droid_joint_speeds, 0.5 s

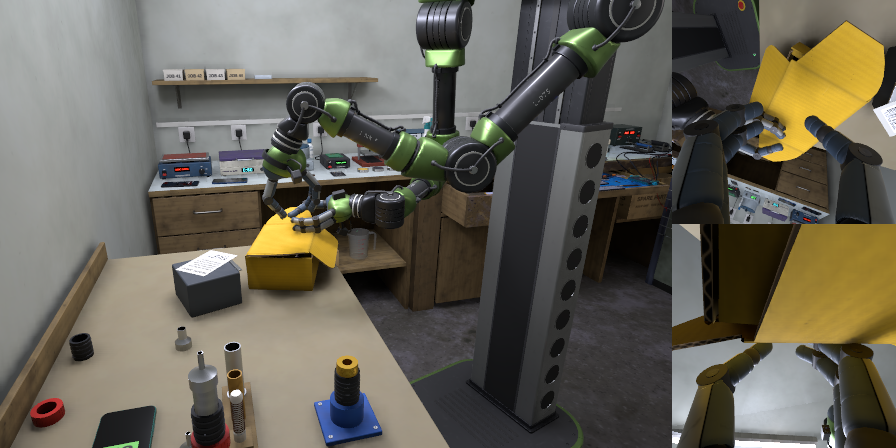R joints -26 -15 101 -92 -80 -12, 529 -221 114, 95 -25 -18, 20 95 -23, 25, tips 0 -22 146, 12 21 146, -12 20 147. L joints -30 35 83 2 -89 -158, 579 -112 182, -28 -16 -95, 94 -23 -24, 45, tips 0 32 146, 12 -31 147, -12 -30 146. Torso joints 652. Base. Camera 980 751 485, -47 -81 -34, -86 50 0

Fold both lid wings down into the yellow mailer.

[-0.37, -0.32, 0.29, -0.01, -0.31, -0.05, 0.77, 0.000, 0.000, 0.000, 0.000, -0.003, 0.001, 0.000, 0.000, 0.000, 0.00, 0.00, 0.01, 0.00, 0.00, 0.00, 0.64, 0.000, 0.000, 0.000, 0.000, 0.000, 0.000, 0.000, 0.000, 0.000, 0.000, 0.000, 0.000, 0.000]
